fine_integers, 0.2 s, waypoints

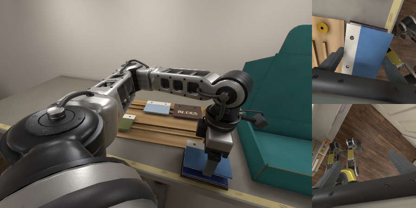R 252 -315 329, 0 0 -100, 0 -100 0, 110. L 332 182 64, 0 0 -100, -77 -64 0, 89. Base. Head 57 34. Camera 88 74 389, 45 69 -56, 84 -55 0
25206,-31514,32897,31400,-3,-4,11000,33156,18181,6424,28403,-13394,-33,8904,0,0,0,9940,5947

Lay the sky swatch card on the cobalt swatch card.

25259,-31424,32884,31400,63,-8,11000,33096,18225,4289,28464,-13271,-26,8500,-1,-1,1,9896,5948
